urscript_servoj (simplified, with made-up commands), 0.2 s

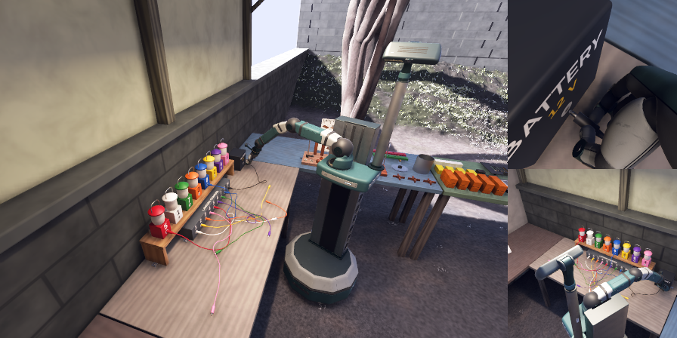R joints 92 76 57 23 69, 77 -720 789, 56 -15 -82, -76 -48 -44, 1, tips 20 36 106, 18 57 108, 7 45 63. Torso joints 688. Base. Camera 1326 435 1752, -65 -56 -51, -66 75 2
servoj([1.5990, 1.3249, 0.9993, 0.3987, 1.2096])
rq_move(253)
set_thumb([0.020, 0.036, 0.106])
set_index([0.018, 0.057, 0.108])
set_middle([0.007, 0.045, 0.063])
set_torso([0.688])
set_base([0.000, 0.000, 0.0000])

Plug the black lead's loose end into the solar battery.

servoj([1.5964, 1.3437, 0.9598, 0.4171, 1.2126])
rq_move(255)
set_thumb([0.021, 0.041, 0.104])
set_index([0.019, 0.052, 0.105])
set_base([0.000, 0.000, 0.0003])
